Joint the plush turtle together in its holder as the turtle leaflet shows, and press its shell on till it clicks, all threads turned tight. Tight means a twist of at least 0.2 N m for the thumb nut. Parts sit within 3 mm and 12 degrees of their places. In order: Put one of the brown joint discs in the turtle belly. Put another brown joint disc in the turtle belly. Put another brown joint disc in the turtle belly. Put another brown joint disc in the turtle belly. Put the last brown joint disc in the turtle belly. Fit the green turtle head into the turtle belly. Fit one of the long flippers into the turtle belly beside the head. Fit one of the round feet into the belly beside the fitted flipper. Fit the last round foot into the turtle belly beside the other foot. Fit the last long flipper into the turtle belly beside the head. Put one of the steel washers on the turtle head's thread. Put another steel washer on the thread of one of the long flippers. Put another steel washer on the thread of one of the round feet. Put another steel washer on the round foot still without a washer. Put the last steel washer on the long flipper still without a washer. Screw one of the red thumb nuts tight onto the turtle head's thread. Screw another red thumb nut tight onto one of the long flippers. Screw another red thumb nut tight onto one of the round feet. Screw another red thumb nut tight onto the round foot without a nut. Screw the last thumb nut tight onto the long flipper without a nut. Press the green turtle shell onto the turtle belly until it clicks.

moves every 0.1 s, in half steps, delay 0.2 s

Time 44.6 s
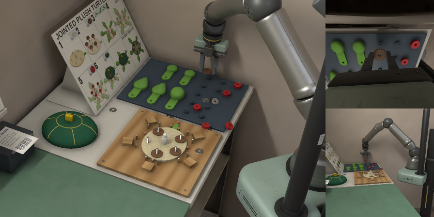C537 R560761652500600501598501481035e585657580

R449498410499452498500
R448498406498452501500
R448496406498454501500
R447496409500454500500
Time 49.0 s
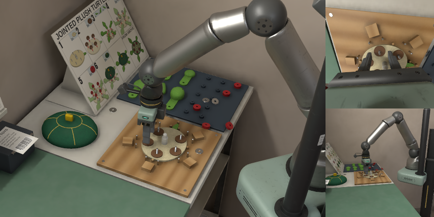C537 R513761568500600500538500593044e581648546

R523484570500570500500e505496502
R529504581499570498500
R529510581500570500500
R529512583500570500500
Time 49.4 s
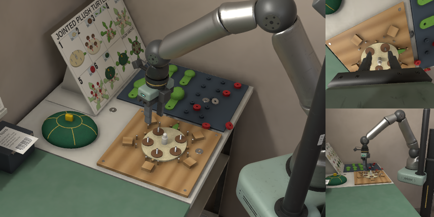C537 R518757581500600500576500565044e583646546

R529514581500568500500
R527514582500568500500
R529512583500570500500
R529512583502570499500
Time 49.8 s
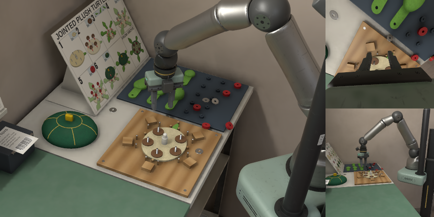C537 R524760599500600500598500517044e580649552

R527514577502566499500
R520526557500554500500
R512532534501540502500
R505522515503522501500
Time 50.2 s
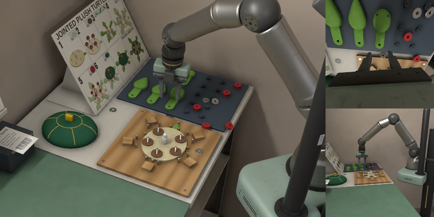C537 R530764615500600500595500469044e576653557

hold
hold
hold
R500520500500498500500
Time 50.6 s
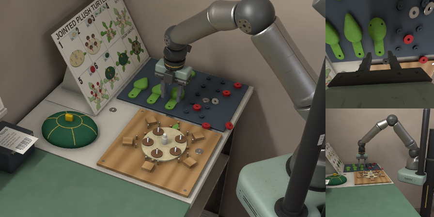C537 R530767617500600501591500459044e574655558

R499538503
R499540503
R500530500e482516504
R500518500
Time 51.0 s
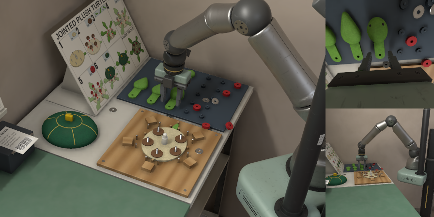C537 R530773617500600500592500460044e572658560

R500506500
hold
R500500500500500500460
R500500500500500500460
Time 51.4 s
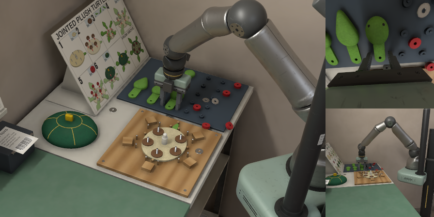C537 R530775617500600501592500460044e570659560

R500500500500500500462
hold
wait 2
R500474500500498500500
R500448500500490500500
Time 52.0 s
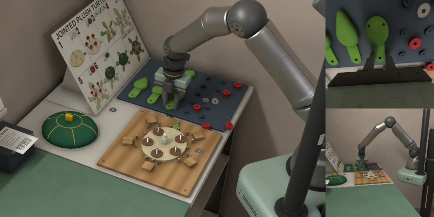C537 R530775617500600500592500460027e570659560

R499436498500466500500
R497440492499438498500
R496446476499426498500
R494458460499424498500
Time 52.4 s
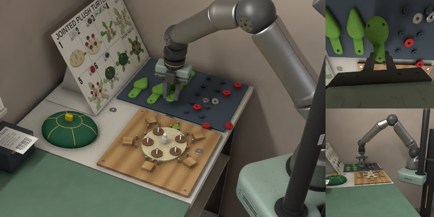C537 R530761616500600501600500493027e577653558

R492476448499426498500
R489492440498426501500
R488500436498424501500
R488500436500424500500
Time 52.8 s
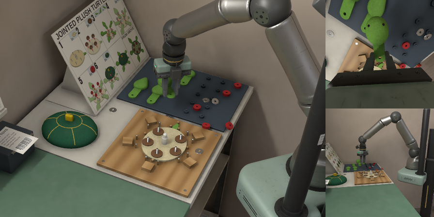C537 R528757606500600500591500542027e584647556

R488500436500426500500
R488498436500426500500
R488500436500426500500e509492484
R488500436500426500500e507494483
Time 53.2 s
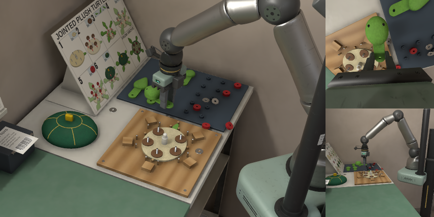C537 R526757592500600500553500585027e588644553

R488500436499424498500
R488500436499424498500
R488500436500426500500
R490500436498426501500
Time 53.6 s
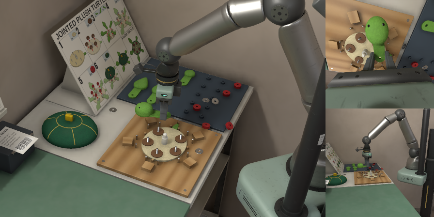C537 R523757576500600500490500599027e589643550

R488500436498426501500
R489500438500424500500
R489500438500424500500
R489502440500428500500
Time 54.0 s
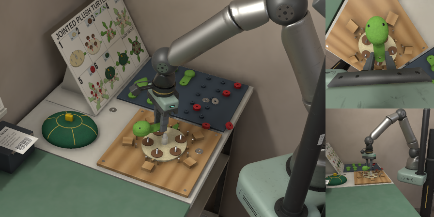C537 R520757563500600500442500582027e590642549

R492516452500436500500
R494528466498446501500
R497522484498468501500
hold
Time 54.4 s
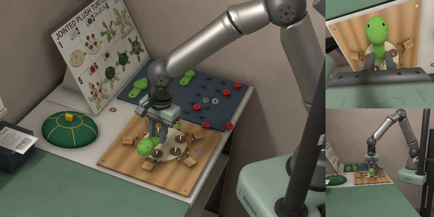C537 R519761552500600500409500542027e588644549

hold
R500500500
R500502500
R500518500
R501532502
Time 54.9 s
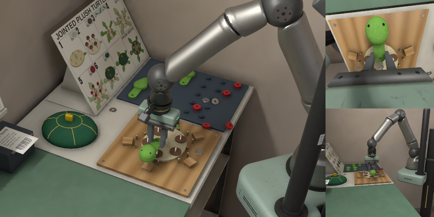C537 R518761552500600500409500540027e588644549

R501532502
R500522500
R502512499
hold
